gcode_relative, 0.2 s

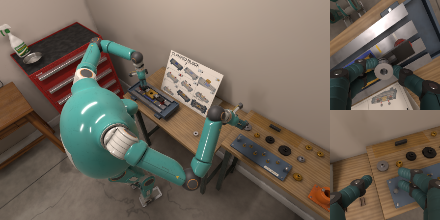R 563 -391 230, 69 -6 -72, -9 -100 0, 41, tips 0 -30 145, 12 29 146, -12 29 147. L 362 246 122, 0 0 -100, 45 90 0, 21, tips 0 19 145, 12 -18 146, -12 -19 147. Base. Camera 5 -710 1066, 28 56 -78, 82 -56 -11

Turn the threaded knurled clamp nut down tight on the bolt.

T1 G91 G1 X0.0 Y0.0 Z0.0 A0.0 B0.0 C0.0 S42.0
T2 G91 G1 X0.0 Y-1.1 Z0.1 A-0.1 B0.0 C-23.7 S6.1
